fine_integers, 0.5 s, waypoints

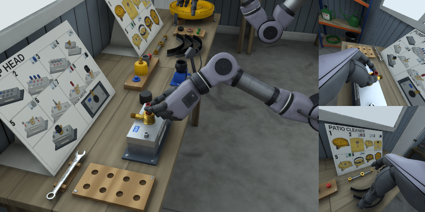R 554 -177 1076, 28 18 -94, 62 -78 3, 96, tips 15 -12 123, 26 105 124, 5 106 125, -16 106 122, -40 102 103. L 539 404 980, 82 -18 -55, -9 -98 18, 3, tips 15 -34 124, 21 -58 125, 5 -45 63, -12 -43 57, -28 -40 52. Base. Camera 339 1052 1474, 21 -78 -59, -97 -26 0
55358,-17672,107629,-28487,-10082,-4995,9600,1504,-1205,12306,2592,10542,12444,500,10633,12532,-1610,10618,12174,-3972,10202,10318,53852,40386,97969,25966,88,13684,271,1464,-3379,12434,2141,-5811,12547,500,-4490,6303,-1175,-4281,5665,-2768,-3993,5165,0,0,0

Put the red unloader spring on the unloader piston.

55376,-17645,107621,-28430,-10034,-4998,9600,1499,-1201,12307,2592,10539,12445,500,10631,12533,-1610,10615,12175,-3972,10200,10320,53845,40387,96881,25963,89,13684,0,1655,-4088,12291,2040,-5086,12307,500,-4492,6294,-1177,-4278,5673,-2769,-3990,5172,17,57,0
